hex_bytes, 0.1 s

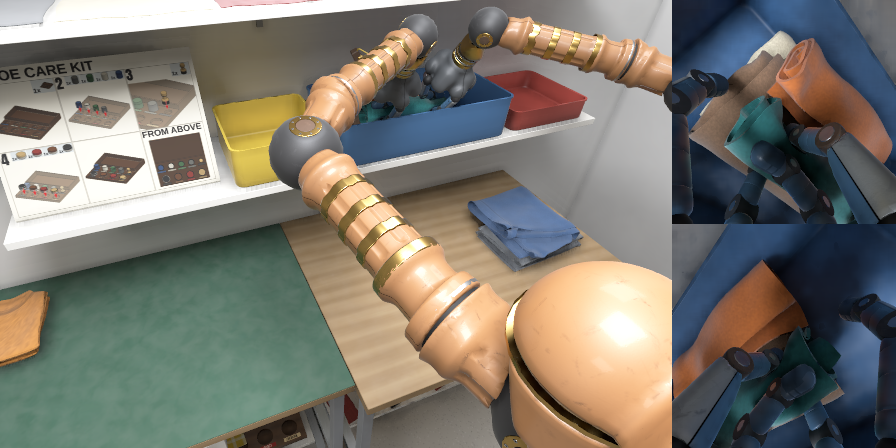R 251 489 1119, -26 82 52, 30 58 -76, 12, tips 0 -12 180, 90 0 179, -1 19 183, 23 0 136. L 119 489 1067, -16 82 56, -30 -58 76, 16, tips 0 13 180, 90 0 179, 0 -22 185, 24 -1 136. Base. Camera 920, 0 64 77, 100 -1 0

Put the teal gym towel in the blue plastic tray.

800800800800800800FFD8008008008008008008008008008008008007FC80480E800800800FF4800800800800800800800800800800800800800800800
